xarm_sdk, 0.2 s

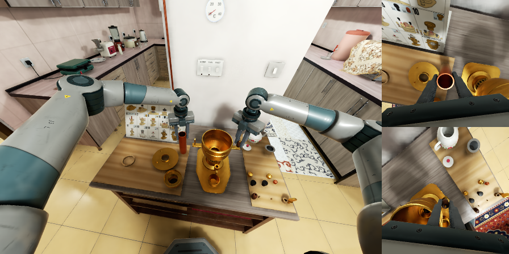R 562 -275 994, 0 0 -100, -81 -58 0, 21. L 658 24 950, 0 1 -100, 17 -99 -1, 46. Camera 140 -5 1511, 73 -3 -68, -4 -100 0
right.set_servo_cartesian([562.3, -274.5, 993.8, 179.8, 0.1, -54.5])
right.set_gripper_position(143)
left.set_servo_cartesian([658.3, 24.4, 950.2, -179.6, -0.3, 9.5])
left.set_gripper_position(309)

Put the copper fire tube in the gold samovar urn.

right.set_servo_cartesian([562.5, -274.5, 987.6, 179.8, 0.1, -54.4])
right.set_gripper_position(5)
left.set_servo_cartesian([658.3, 24.5, 950.1, -179.4, -0.1, 9.5])
left.set_gripper_position(243)
